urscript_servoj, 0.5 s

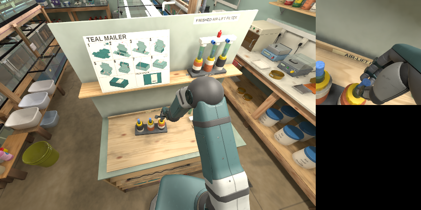R joints -28 43 116 -19 24, 533 286 1049, -4 26 -97, 99 16 0, 9, tips 15 34 124, 21 59 125, 4 58 126. Torso joints 860. Base. Head 14 49. Camera 15 191 1808, 63 15 -76, 23 -97 0
servoj([-0.4948, 0.7587, 2.0170, -0.3261, 0.4170])
rq_move(230)
set_thumb([0.015, 0.034, 0.124])
set_index([0.021, 0.059, 0.125])
set_middle([0.004, 0.058, 0.126])
set_torso([0.860])
set_base([0.000, 0.000, 0.0000])
set_head([0.2358, 0.8636])

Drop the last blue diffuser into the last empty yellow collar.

servoj([-0.4972, 0.7676, 2.0134, -0.3313, 0.4190])
rq_move(255)
set_thumb([0.015, 0.041, 0.123])
set_index([0.021, 0.056, 0.124])
set_middle([0.005, 0.055, 0.125])
set_base([0.000, 0.000, 0.0001])
